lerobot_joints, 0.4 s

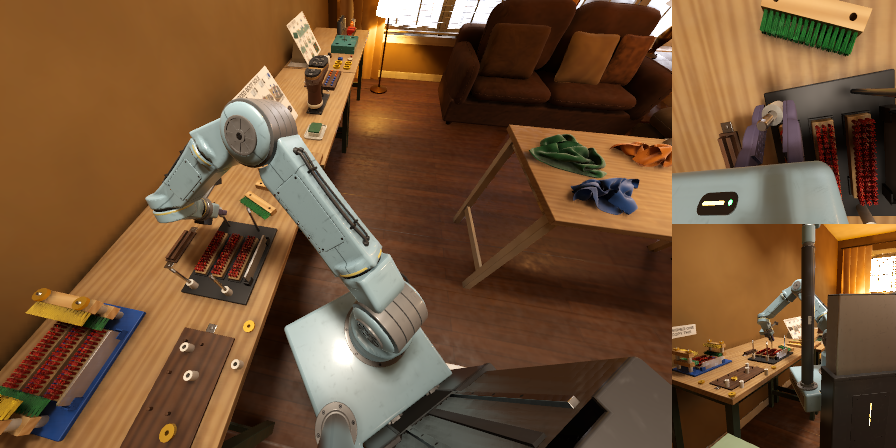R joints -14 47 35 96 -93 74 -75, 582 260 900, 43 -35 -83, -63 -78 -1, 18. Torso joints 488. Camera 5 150 1466, 52 -28 -81, -47 -88 0
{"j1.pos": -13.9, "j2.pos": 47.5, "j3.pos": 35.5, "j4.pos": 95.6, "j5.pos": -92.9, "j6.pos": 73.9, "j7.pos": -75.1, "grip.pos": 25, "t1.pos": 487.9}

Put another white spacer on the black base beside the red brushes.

{"j1.pos": -15.1, "j2.pos": 52.9, "j3.pos": 33.4, "j4.pos": 96.6, "j5.pos": -97.3, "j6.pos": 70.7, "j7.pos": -67.8, "grip.pos": 0, "t1.pos": 487.5}
